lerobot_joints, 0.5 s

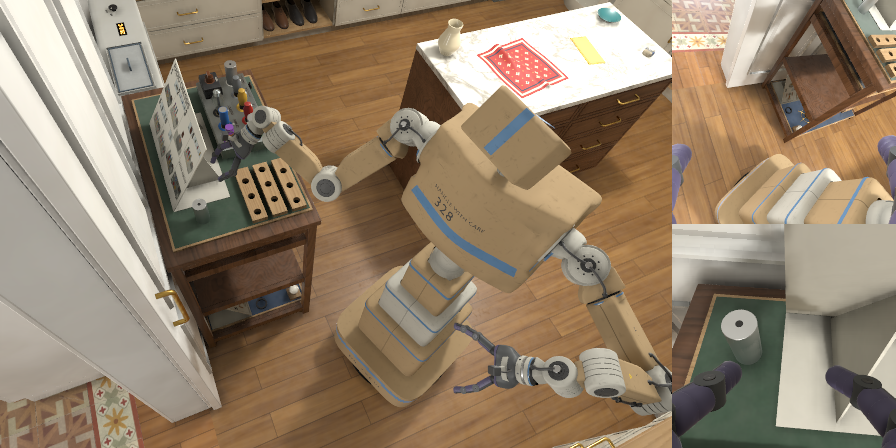R joints 45 15 63 93 22 -94 18, 423 -675 1052, 69 -22 -69, -31 -95 0, 59, tips 0 -38 146, 0 37 147. L joints 55 68 -28 129 -73 18 -150, 355 221 1148, 26 -69 -67, -61 -66 44, 126, tips 0 75 146, 0 -74 147. Torso joints 589. Base. Camera 843 177 2224, -41 -33 -85, -73 68 8
{"right_j1.pos": 44.6, "right_j2.pos": 14.7, "right_j3.pos": 63.2, "right_j4.pos": 92.8, "right_j5.pos": 21.8, "right_j6.pos": -94.3, "right_j7.pos": 17.8, "right_grip.pos": 47, "right_thumb_x.pos": 0.0, "right_thumb_y.pos": -37.9, "right_thumb_z.pos": 146.2, "right_index_x.pos": 0.0, "right_index_y.pos": 37.3, "right_index_z.pos": 146.8, "left_j1.pos": 54.7, "left_j2.pos": 68.0, "left_j3.pos": -27.8, "left_j4.pos": 128.6, "left_j5.pos": -72.6, "left_j6.pos": 17.8, "left_j7.pos": -150.4, "left_grip.pos": 100, "left_thumb_x.pos": 0.0, "left_thumb_y.pos": 74.6, "left_thumb_z.pos": 146.0, "left_index_x.pos": 0.0, "left_index_y.pos": -74.1, "left_index_z.pos": 146.5, "t1.pos": 589.2, "forward.pos": 0.0, "left.pos": 0.0, "turn_left.pos": 0.0}

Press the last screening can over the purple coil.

{"right_j1.pos": 50.2, "right_j2.pos": 11.6, "right_j3.pos": 68.4, "right_j4.pos": 80.4, "right_j5.pos": 16.7, "right_j6.pos": -86.7, "right_j7.pos": 10.4, "right_grip.pos": 47, "right_thumb_x.pos": 0.0, "right_thumb_y.pos": -38.5, "right_thumb_z.pos": 146.1, "right_index_x.pos": 0.0, "right_index_y.pos": 37.7, "right_index_z.pos": 146.9, "left_j1.pos": 54.7, "left_j2.pos": 68.1, "left_j3.pos": -27.8, "left_j4.pos": 128.7, "left_j5.pos": -72.5, "left_j6.pos": 17.8, "left_j7.pos": -150.3, "left_grip.pos": 100, "left_thumb_x.pos": 0.0, "left_thumb_y.pos": 74.6, "left_thumb_z.pos": 146.0, "left_index_x.pos": 0.0, "left_index_y.pos": -74.1, "left_index_z.pos": 146.5, "t1.pos": 589.2, "forward.pos": 0.1, "left.pos": 0.1, "turn_left.pos": 0.0}
